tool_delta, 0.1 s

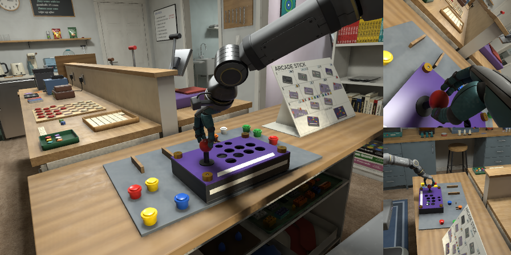R 22 230 579, 1 100 -1, -39 1 92, 33, tips 12 17 104, 20 62 105, 6 62 105. Base. Camera 358, -2 31 95, 100 6 0

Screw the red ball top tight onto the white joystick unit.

R500501499499500453501t500501500i501500500m500500500 B500500500
